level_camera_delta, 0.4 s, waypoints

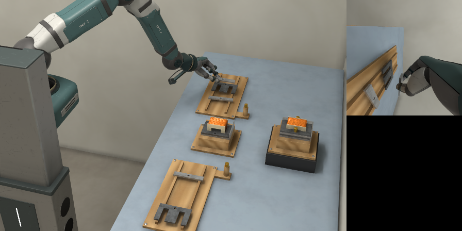R 167 996 1693, 77 63 -10, 21 -10 97, 3, tips 16 33 124, 16 58 125, 7 45 63. Base. Camera 1082, 0 57 82, 100 0 0

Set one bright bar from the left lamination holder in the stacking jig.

R500499499500500500497t503524491i505477489m500500500 B383500499
